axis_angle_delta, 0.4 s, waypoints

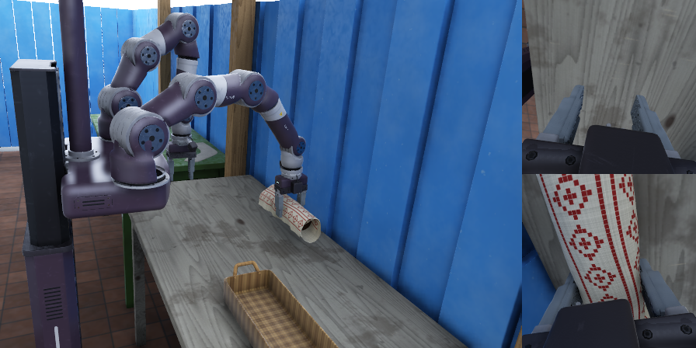R 556 -30 103, 6 1 -100, -100 -2 -6, 68. L 266 257 146, 0 0 -100, 100 1 0, 60. Base. Camera -75 -1128 653, 40 86 -32, 91 -40 7

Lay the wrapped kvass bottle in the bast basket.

right position: -4.1 -7.6 4.1; rotation: -0.37 0.93 -0.04 0.8; gripper: 5.8
left position: 0.0 0.0 0.0
base: 0.0 0.0 0.0
